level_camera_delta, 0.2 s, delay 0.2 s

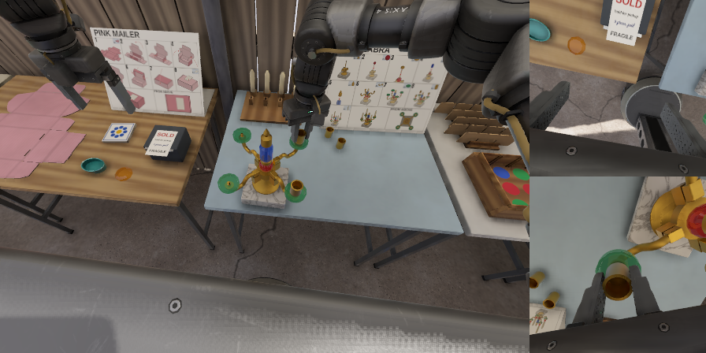R 103 456 436, -1 100 -1, -94 -1 -35, 29. L -366 320 402, 0 100 0, 99 0 -12, 110. Base. Camera 634, 0 84 54, 100 0 0

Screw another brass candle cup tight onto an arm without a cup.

R499503500501541499472 L500500501 B500500500
